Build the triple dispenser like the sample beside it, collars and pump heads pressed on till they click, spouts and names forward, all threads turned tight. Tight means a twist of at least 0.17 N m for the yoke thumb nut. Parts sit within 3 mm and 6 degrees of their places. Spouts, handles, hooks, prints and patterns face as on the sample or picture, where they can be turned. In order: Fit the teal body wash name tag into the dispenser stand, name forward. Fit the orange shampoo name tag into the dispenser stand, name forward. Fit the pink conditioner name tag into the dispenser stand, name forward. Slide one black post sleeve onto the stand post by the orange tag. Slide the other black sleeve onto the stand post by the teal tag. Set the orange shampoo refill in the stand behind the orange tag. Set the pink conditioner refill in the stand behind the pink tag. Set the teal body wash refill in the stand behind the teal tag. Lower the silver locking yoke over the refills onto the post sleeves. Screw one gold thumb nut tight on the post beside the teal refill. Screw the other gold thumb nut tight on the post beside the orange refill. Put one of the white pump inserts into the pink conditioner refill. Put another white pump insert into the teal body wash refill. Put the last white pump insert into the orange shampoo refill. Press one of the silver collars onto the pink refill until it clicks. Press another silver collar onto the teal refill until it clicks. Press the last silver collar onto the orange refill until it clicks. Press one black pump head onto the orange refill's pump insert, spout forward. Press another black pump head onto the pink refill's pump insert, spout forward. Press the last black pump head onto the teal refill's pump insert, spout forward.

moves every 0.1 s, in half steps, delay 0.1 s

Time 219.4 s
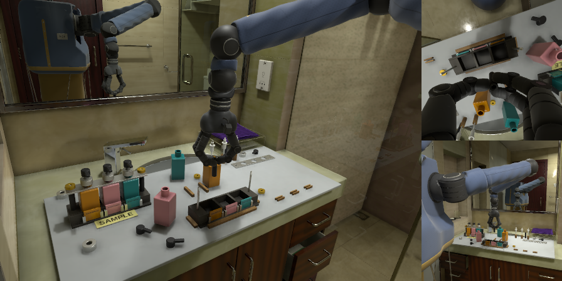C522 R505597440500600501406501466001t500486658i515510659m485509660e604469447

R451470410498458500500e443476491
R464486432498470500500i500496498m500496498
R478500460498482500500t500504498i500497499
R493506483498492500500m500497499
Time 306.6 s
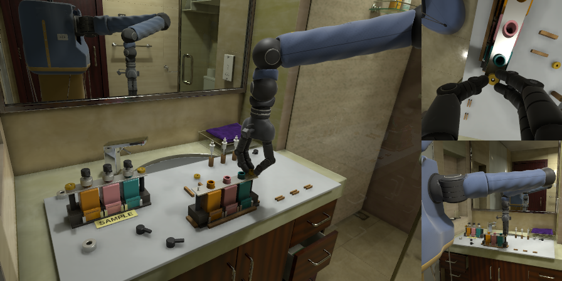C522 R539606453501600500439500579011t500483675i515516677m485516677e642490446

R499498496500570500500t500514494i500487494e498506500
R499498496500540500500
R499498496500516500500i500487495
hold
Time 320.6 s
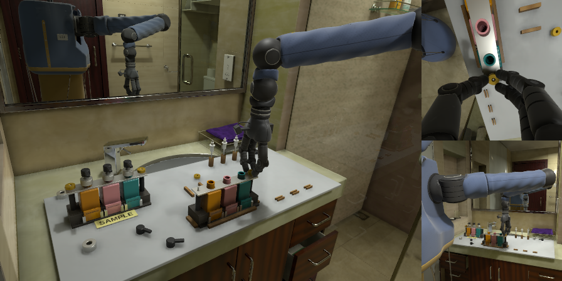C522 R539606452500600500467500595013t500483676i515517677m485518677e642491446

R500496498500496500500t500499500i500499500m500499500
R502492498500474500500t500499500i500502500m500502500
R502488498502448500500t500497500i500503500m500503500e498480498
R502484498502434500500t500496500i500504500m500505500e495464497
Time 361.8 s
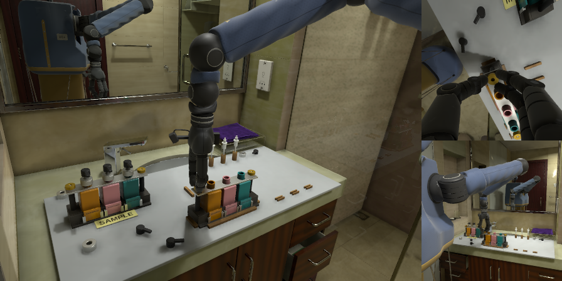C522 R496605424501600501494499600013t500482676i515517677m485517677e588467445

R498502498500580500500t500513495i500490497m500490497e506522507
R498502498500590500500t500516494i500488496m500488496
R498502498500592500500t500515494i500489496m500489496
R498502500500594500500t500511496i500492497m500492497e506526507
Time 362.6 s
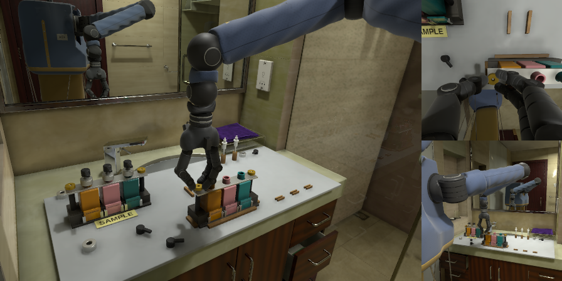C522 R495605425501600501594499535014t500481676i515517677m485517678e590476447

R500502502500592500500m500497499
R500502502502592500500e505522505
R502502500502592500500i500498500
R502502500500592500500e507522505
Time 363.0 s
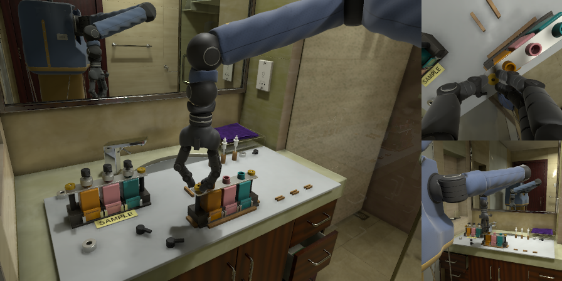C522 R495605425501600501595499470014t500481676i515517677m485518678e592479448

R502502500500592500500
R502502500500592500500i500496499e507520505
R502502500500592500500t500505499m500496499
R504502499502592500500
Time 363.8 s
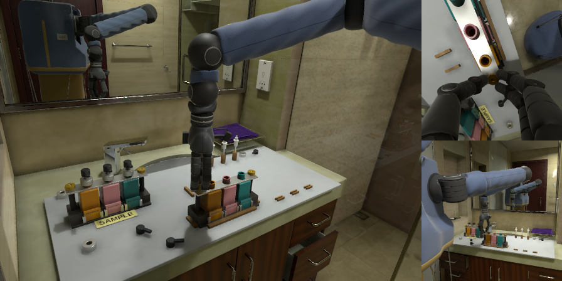C522 R496605426501600501500501400013t500482676i515518678m485518678e593481449

R502502498500526500500t500507497
Ri500494498m500494498
hold
hold
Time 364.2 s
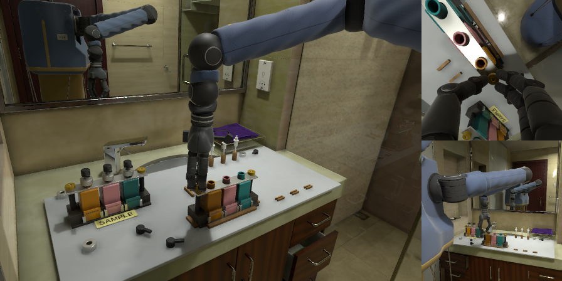C522 R496605426501600501488501401013t500482676i515517678m485517678e593482449

R502500498t500503499i500497499m500497499
R502496498500496500500t500501500i500500501m500500501
R500492498500476500500t500499500i500502500m500502500
R500488498502450500500t500497500i500503500m500503500
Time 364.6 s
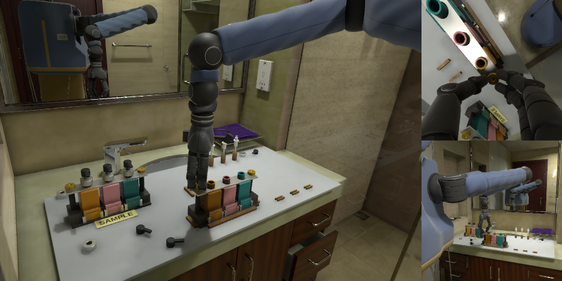C522 R496605426501600500495500400015t500481676i515519678m485518679e594482449

R499486496502428500500t500496499i500503499m500504499e495478495
R497484495500416500500t500497500m500504500e493472493
R497488495500410500500t500497500i500502500
R497494496500410500500t500498501
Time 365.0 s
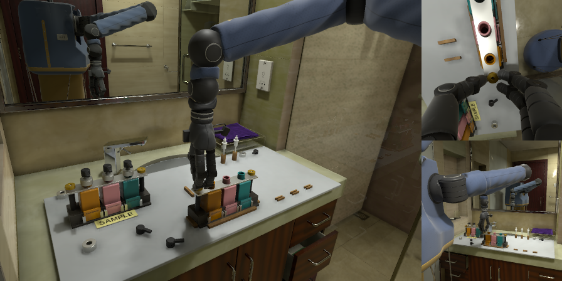C522 R495603425501600501551500414022t500478676i515521678m485522678e592476448

R497498496500410500500i500501500
R497498496500410500500e491486496
R499498496500408500500t500499500
R499496494500410500500
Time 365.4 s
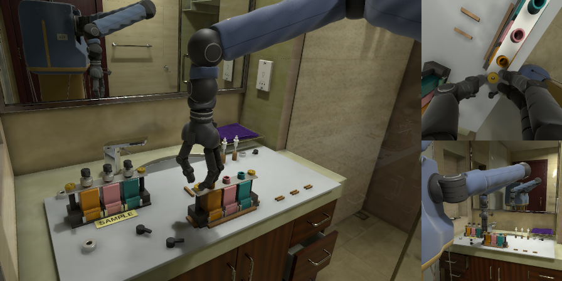C522 R495603425501600501593500463024t500476676i515522678m485523678e591473447

R501498494500410500500e495484495
R499496496500410500500
R499496496500410500500
R501496496500410500500
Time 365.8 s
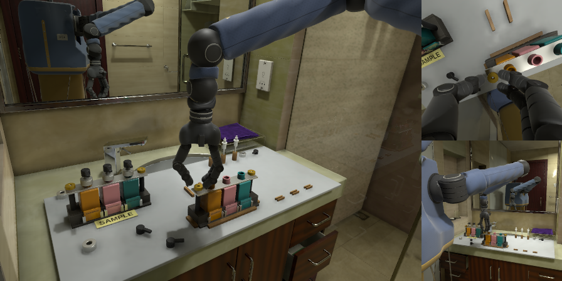C522 R495603425501600500596499528025t500475676i515522678m485523678e589469446

R501498494500410500500e495482495
R501498496500410500500
R501496496502410500500e500508502
R503498495500410500500
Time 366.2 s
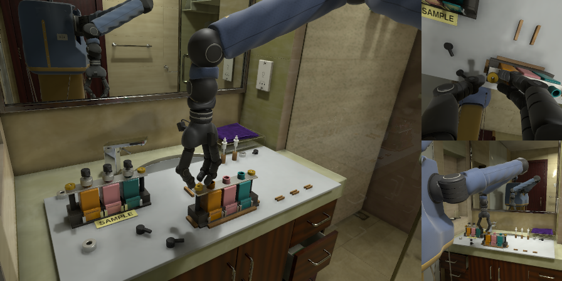C522 R495603425501600501558499581025t500475676i515522678m485523678e588467445

R503498495500410500500
R502496498500412500500
R501496496500420500500
R501498496500436500500
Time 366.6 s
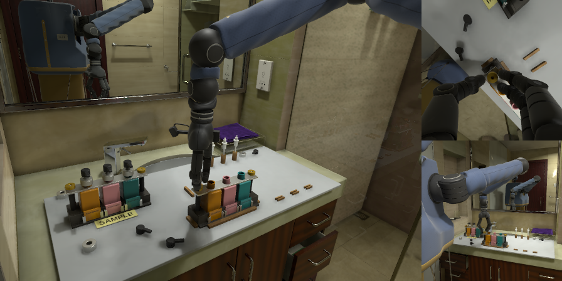C522 R496603424501600501500499600025t500475676i515522678m485523678e588465444

R500496498500462500500
R500498498500486500500
hold
hold
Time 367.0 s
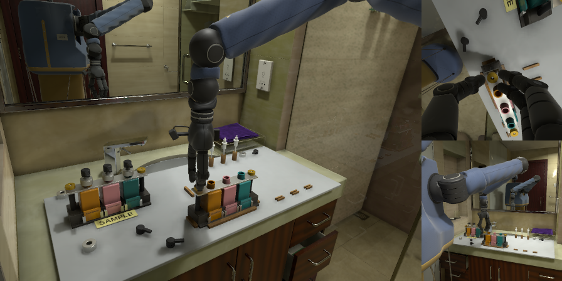C522 R496603424501600501482499598025t500475676i515522678m485523678e588465444

R501506496t500504500i500497500m500496500
R501516496i500496500m500495500
R502516498t500504500m500495500
R500506498500504500500t500501500i500501500m500499500
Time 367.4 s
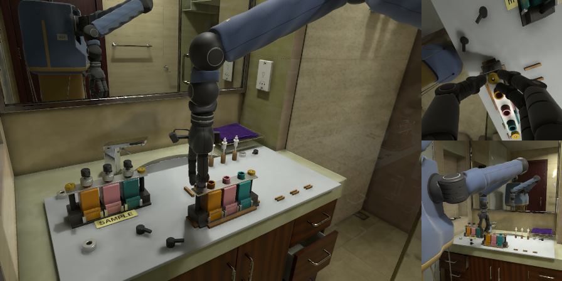C522 R496606424501600501483499598017t500479676i515519678m485519678e588466444

R499500496500526500500t500507498i500495499m500494498
R499498496500550500500t500516494i500488496m500488495
R500498498500572500500t500520491i500484494m500484493
R498498498502584500500t500519491i500485494m500484493e501520506
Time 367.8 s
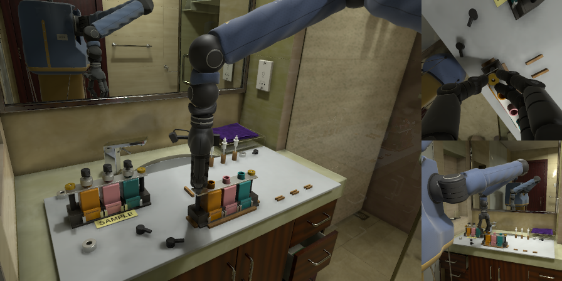C522 R496606424501600500515500599012t500482675i515517677m485516677e589469445

R498498498502590500500t500518492i500486495m500486495
R498498498500592500500t500517493i500488495m500487496
R498498500500592502500t500516494e512524508
R498498500500592502500t500515494i500488496m500487496
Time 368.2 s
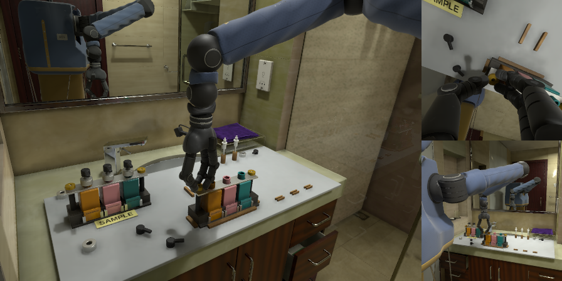C522 R495606424501600501572499570011t500483675i515516677m485516677e589473447

R500498500500592500500t500514494i500490496m500488496
R500498500500592500500t500513495i500491497m500489496e505522505
R500498500502590500500t500511495i500492497m500491496
R500498500502590500500t500510496i500493498m500492497
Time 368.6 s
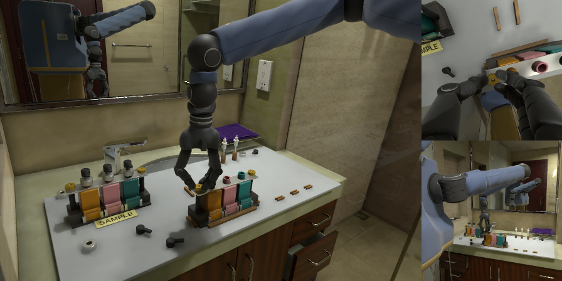C522 R495606425501600501599499510011t500482676i515516677m485516678e591477448

R500500500500590500500t500509496i500495498e507522505
R502500500500590500500m500492497
R502500500500592500500
R502498500500592500500e511522506
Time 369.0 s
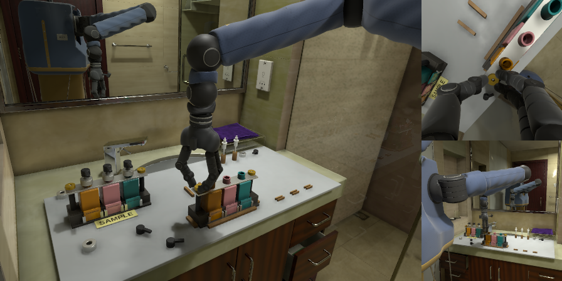C522 R495606425501600501585499447012t500482676i515517677m485516678e592481449

R502498498500590500500t500511496i500493498m500491497
R502498498502590500500t500512495i500492497
R502498498502590500500e505514503
R502498498500590500500t500512496e500486498
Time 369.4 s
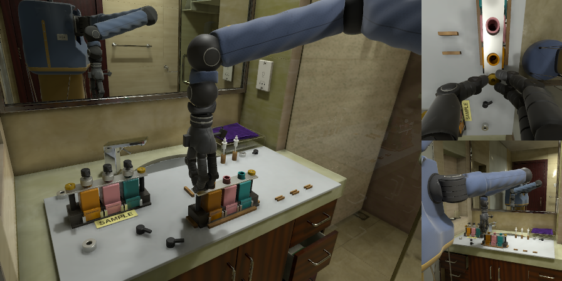C522 R496606426501600501534500406012t500482675i515517677m485516678e593484449

R502498498500580500500e497480496
R501498496500564500500
R501498496500538500500
Rt500510496i500493498m500492497
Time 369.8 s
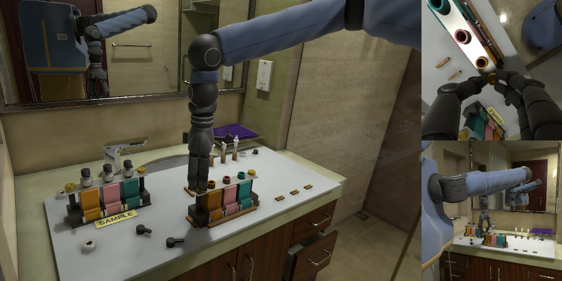C522 R496606426501600500489501401012t500482676i515517677m485516678e593482449

Rt500509496
Rt500508497i500494498m500493497
Rt500506497i500496498m500495498
Rt500502499i500499499m500498499
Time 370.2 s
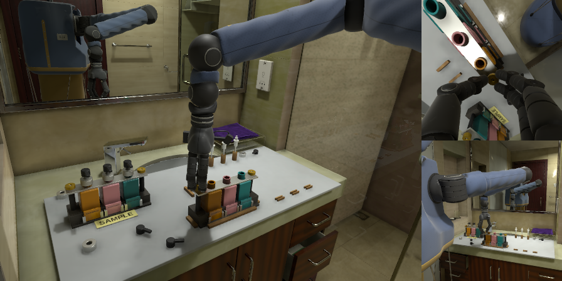C522 R496606426501600500488501401012t500482676i515517677m485516677e593482449

R500496498500496500500t500499500i500501500m500501500
R500490498500474500500t500498500i500502500m500502500
R499486496502450500500t500497500i500503500m500503500e497482496
R497482496502428500500t500497500i500503500m500503500
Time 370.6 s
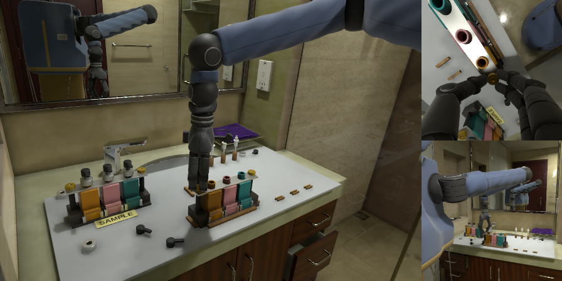C522 R496605426501600501506501400017t500479676i515519677m485519678e593480448

R497480495500416500500i500502500
R497488496498410500500t500498500i500502500m500503500e499482496
R497494496500410500500
R497498496500410500500m500502500
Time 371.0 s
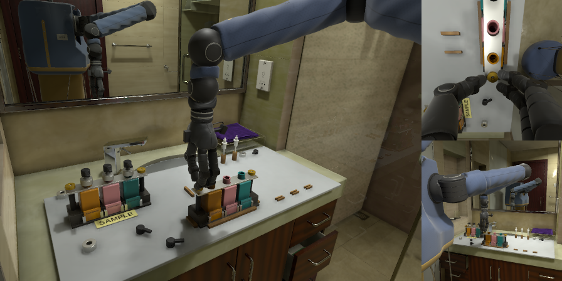C522 R495603426501600501564500423023t500477676i515522677m485522678e592475447

R499498494500408500500t500499501i500501501
R499496496500410500500e493486495
R499496496500410500500
R499496496500410500500e495482495
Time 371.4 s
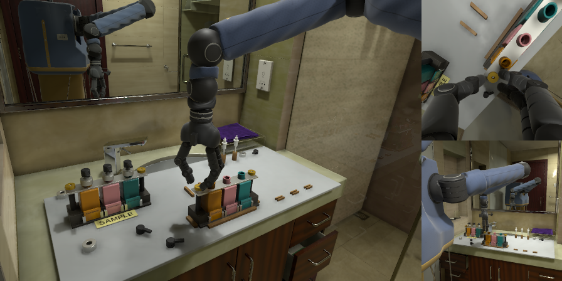C522 R495603425501600501598499479025t500476677i515523678m485523678e590472446

R499498494500410500500
R499496494500410500500
R501496494500410500500e495484495
R501498496500410500500
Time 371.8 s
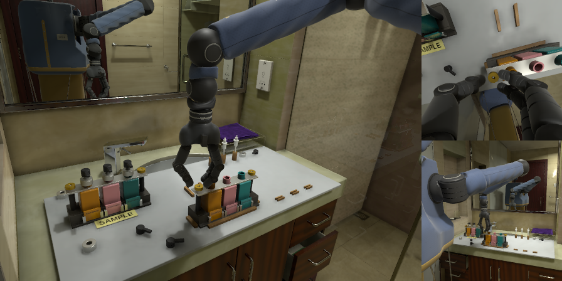C522 R495603425501600501590499543025t500476677i515523678m485523678e589468445

R501498496500410500500
R501496496500410500500e507514505
R503496495500408500500
R504498497500410500500
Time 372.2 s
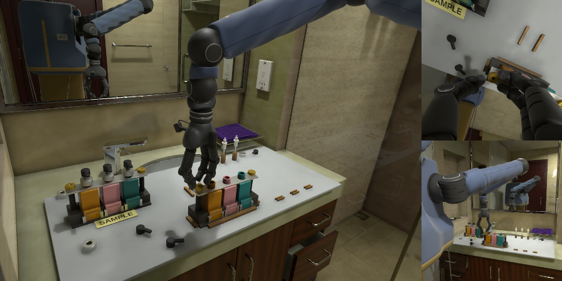C522 R496603424501600501545499589025t500476677i515523678m485523678e589468445

R502496498500410500500
R501498496500420500500
R501498496500434500500
R501496496500462500500
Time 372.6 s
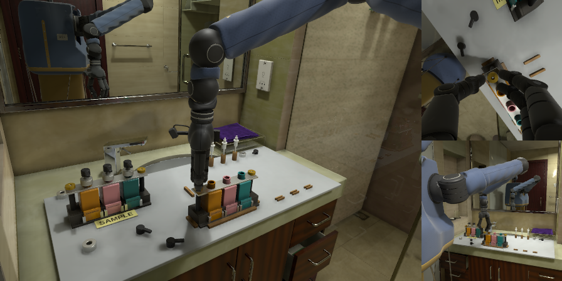C522 R496603424501600501488499599025t500476677i515523678m485523678e588465444

hold
R500498498500498500500
R500498498
hold
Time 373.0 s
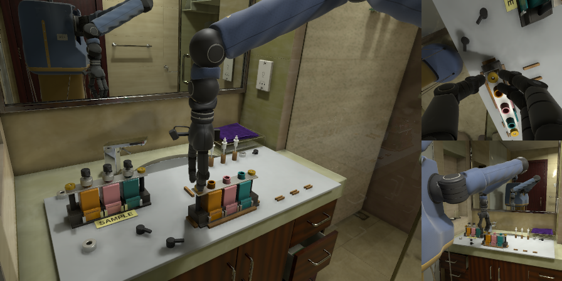C522 R496603424501600501482499598025t500476677i515523678m485523678e588465444

R500498498t500505500i500495500m500496500
R502508498t500506500
R502518498i500495500m500496500
R502516498t500503499i500497499
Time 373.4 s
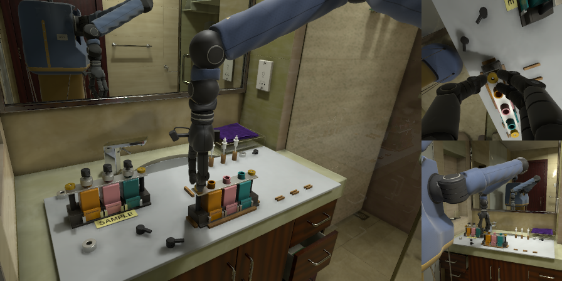C522 R496605424501600501482500598016t500481677i515518678m485519678e588466444

R500506498500504500500t500507497i500495498m500495498e496504501
R500504498500526500500t500501500i500499500m500498500
R498502498500552500500t500502500i500498500
R498502498500572500500t500507498i500495499m500496499
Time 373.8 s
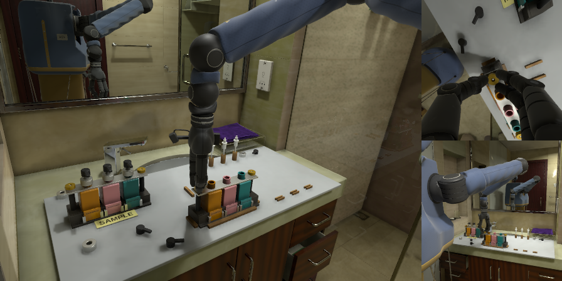C522 R496606424501600500501500600014t500481676i515517678m485518678e588467445

R498502500502584500500t500512495i500491497m500492497e504524507
R498502500502592500500t500511496
R500504498500592500500t500509497i500494498m500495499
R500502500500594500500t500508497e506526507
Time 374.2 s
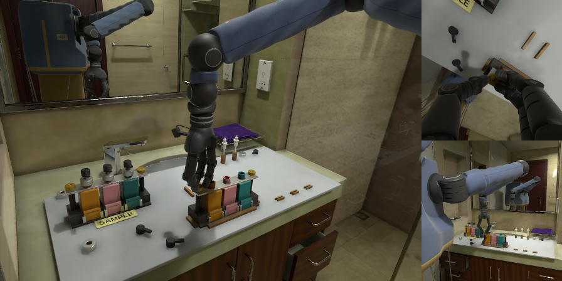C522 R496606425501600501559499581011t500483676i515516678m485517677e589472446

R500502500500592500500t500507497i500495498
R500502500502592500500m500496498
R500502500502594500500t500506498i500496498e507522507
R500502500500592500500t500507498
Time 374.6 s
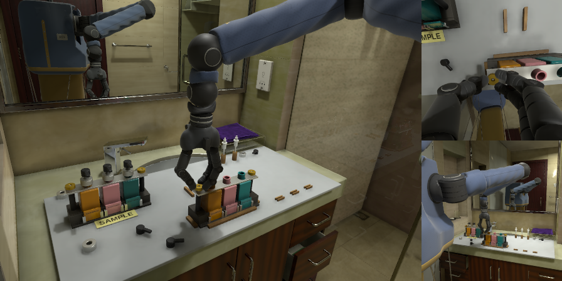C522 R495606425501600501596499527012t500482676i515516677m485517677e590475447

R500502500500592500500t500509497i500493498m500493498
R502502500502592500500t500511496i500491497m500491497e503526505
R502502500502592500500t500512495
R502502500500590500500t500511496i500492498e507520505
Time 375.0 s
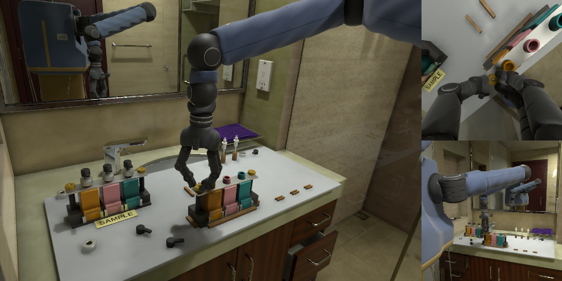C522 R495606425501600501593500462011t500483676i515516677m485517677e592479448

R502502500500592500500t500510497i500493498m500493498
R502502500500592500500t500508497i500494498m500494498
R502502498500594500500e507522505
R504502497500594500500t500507497
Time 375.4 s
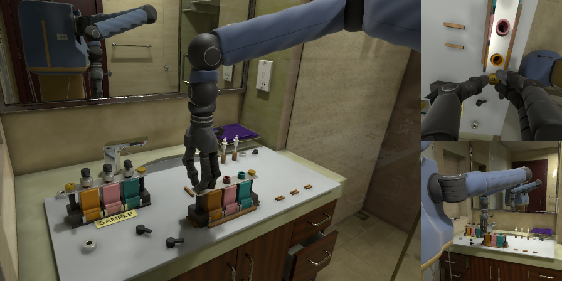C522 R496606426501600501549500413011t500483676i515516677m485517677e593483449

R502502498500588500500t500506498i500494498m500495498e500502500
R502502498500580500500e497482496
R501502496502566500500t500507497m500494498
R501500496500540500500t500508497i500493498
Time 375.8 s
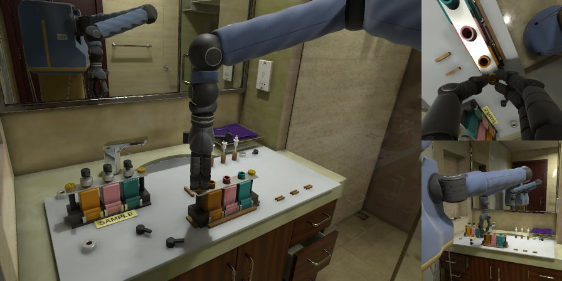C522 R496606426501600501495501400011t500483676i515516677m485517677e593481449

R500502498500516500500
Ri500494498
hold
Rt500506498i500495498m500496498
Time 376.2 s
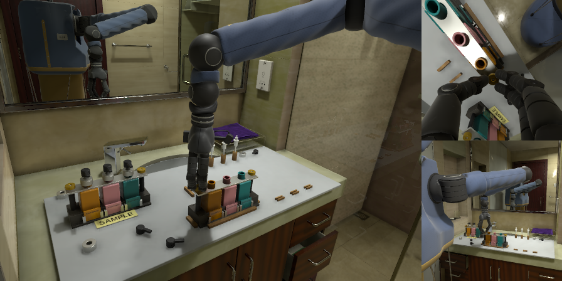C522 R496606426501600501488501401011t500483676i515516677m485517677e593481449

R500498498t500502500i500498500m500498500
R500496498500496500500t500499500i500501500m500501500
R500492498500474500500t500498500i500502500m500502500
R497488496500450500500t500497500i500503500m500503500
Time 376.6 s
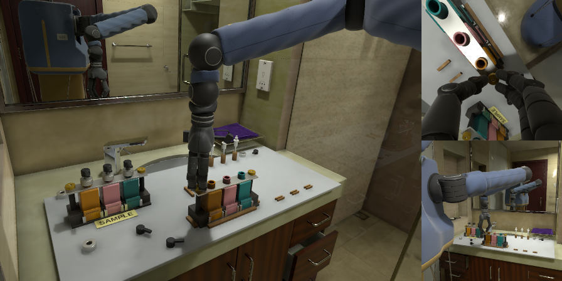C522 R496605426501600501496501400015t500482676i515518678m485519677e593481449

R497484496500428500500t500497500i500503500m500503500e495478495
R497482496500416500500t500497500i500503500m500502500e497474495
R497488496500412500500t500497500e495480495
R497494495500410500500i500502500m500501500e495486497
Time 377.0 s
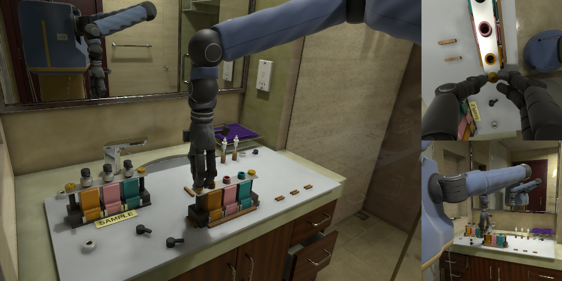C522 R496603426501600501550500413021t500478676i515521678m485521677e592476448

R499498496500408500500t500498500
R499496496500410500500
R499496496500410500500m500501500e493484495
R499496494500410500500
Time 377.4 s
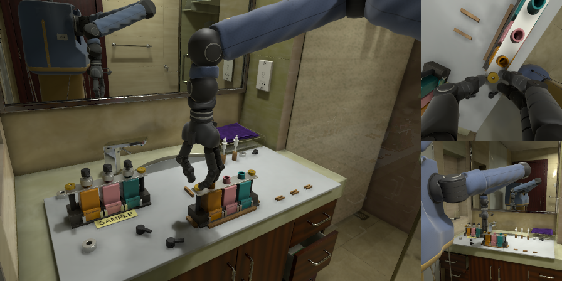C522 R495603426501600500593499463024t500476676i515522678m485522678e591472447

R499498494500410500500
R499498494500408500500e495484495
R499498496500410500500
R499496496500410500500
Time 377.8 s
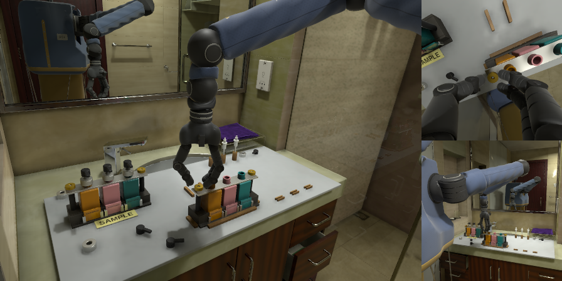C522 R495603425501600501596499528024t500476676i515522678m485523678e589468445

R501496496500410500500e495484495
R501496496500410500500e504500501
R503498495500410500500e509518506
R503500495500410500500
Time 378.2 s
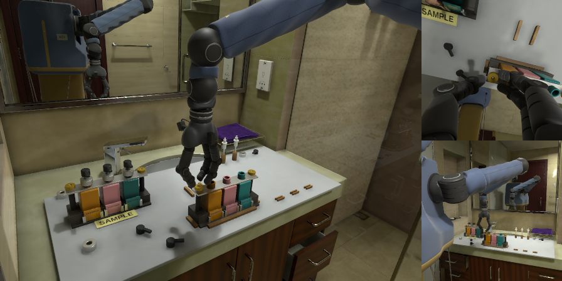C522 R496603425501600501559499581024t500476676i515522678m485523678e589468445

R502496498500410500500
R501496496500412500500
R501496496500420500500e495486495
R501498496500434500500
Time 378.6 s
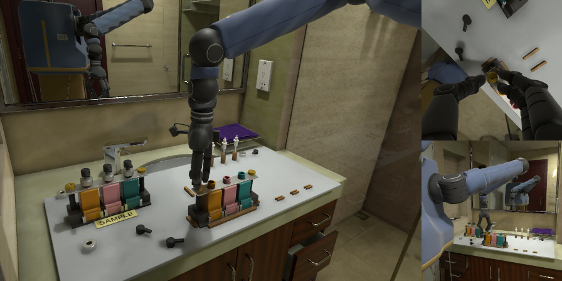C522 R496603425501600501500499600024t500476676i515522678m485523678e588465444

R501496496500462500500
R502498498500486500500
hold
hold
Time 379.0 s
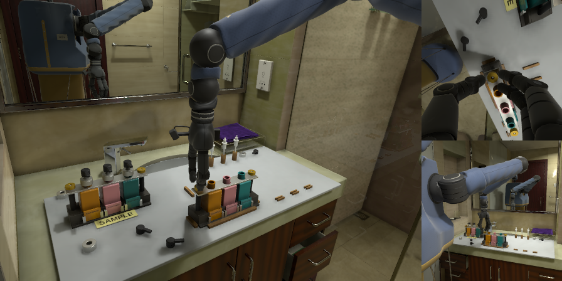C522 R496603425501600501482499598024t500476676i515522678m485523678e588464444

R499508496t500503500i500496500m500497500
R501518496m500496500
R502516498t500503500i500496500
R500506498500504500500t500503500i500497500m500496500
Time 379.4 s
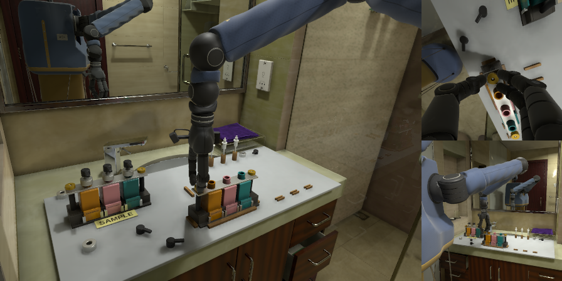C522 R496606425501600501482499598018t500479676i515519678m485520678e588466444

R499500496500526500500t500506498i500495499m500496499
R499500496500552500500t500514494i500489496m500490496
R500500498500572500500t500522490i500483493m500484493e506522507
R498500498500584500500t500523489i500481492m500482492
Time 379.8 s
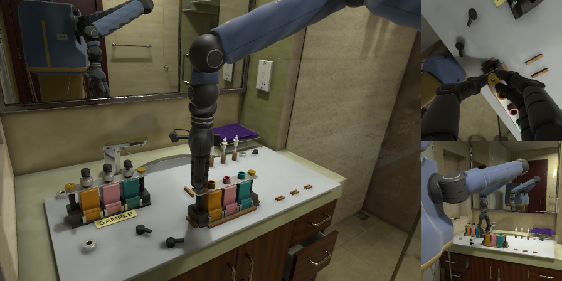C522 R496606424501600500515500599013t500482675i515517677m485517677e588468445

R500500498502590500500t500523489e506522507
R500500500502594500500t500520491m500484494
R500500500500592500500t500516493i500486494m500487495
R500500500500592500500t500513495i500489496m500490497e507524507
